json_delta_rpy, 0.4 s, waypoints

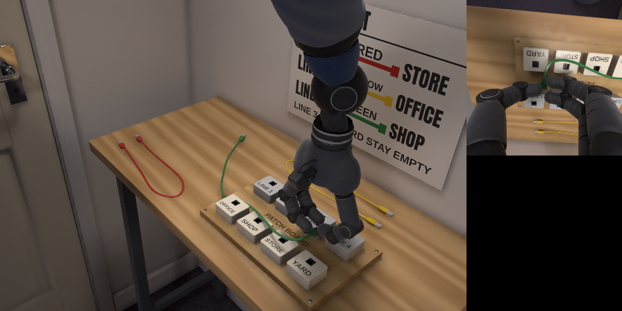R 383 -828 77, -1 0 -100, 63 77 0, 4, tips 0 -14 159, 15 13 160, -15 11 161. Base. Camera -203 -790 605, 82 15 -55, 19 -98 1

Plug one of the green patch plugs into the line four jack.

{"arm": {"position": {"x": -3.7, "y": -10.6, "z": -22.4}, "rotation": {"roll": -0.2, "pitch": 0.1, "yaw": 0.0}, "grip": 0.00, "thumb": {"thumb_x": 0.0, "thumb_y": 6.7, "thumb_z": -3.6}, "index": {"index_x": 0.0, "index_y": -6.0, "index_z": -3.2}, "middle": {"middle_x": 0.0, "middle_y": -5.0, "middle_z": -2.5}}, "base": {"forward": 0.0, "left": 0.1, "turn_left": 0.0}}
